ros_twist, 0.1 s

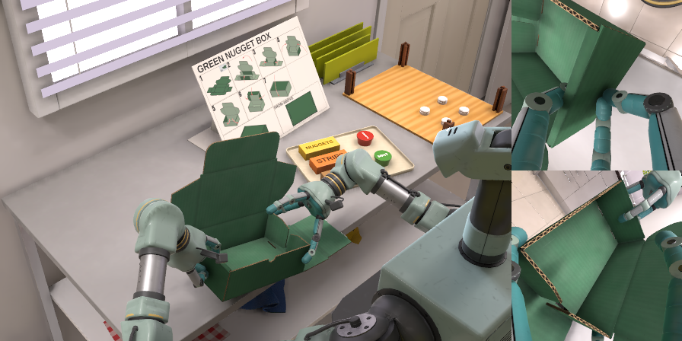R 517 -65 101, 8 95 -31, 87 8 48, 142, tips 0 -89 143, 69 40 147, -87 52 134. L 538 140 109, 8 -45 -89, -77 54 -34, 14, tips 0 16 143, 18 -9 145, -3 8 140. Base. Camera -269 710 1164, 58 -52 -63, -66 -75 0

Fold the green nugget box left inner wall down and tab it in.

right_twist: {linear: {x: 0.004, y: -0.008, z: -0.012}, angular: {x: 0.00, y: 0.00, z: 0.00}}
right_gripper: {position: 0.142}
right_thumb: {thumb_x: 0.000, thumb_y: 0.000, thumb_z: 0.000}
right_index: {index_x: 0.000, index_y: 0.000, index_z: 0.000}
right_middle: {middle_x: 0.000, middle_y: 0.000, middle_z: 0.000}
left_twist: {linear: {x: 0.006, y: 0.005, z: -0.039}, angular: {x: -0.19, y: 0.05, z: 0.00}}
left_gripper: {position: 0.023}
left_thumb: {thumb_x: 0.000, thumb_y: 0.000, thumb_z: 0.000}
left_index: {index_x: 0.000, index_y: 0.000, index_z: 0.000}
left_middle: {middle_x: 0.000, middle_y: 0.000, middle_z: 0.000}
cmd_vel: {linear: {x: 0.000, y: 0.000}, angular: {z: 0.00}}
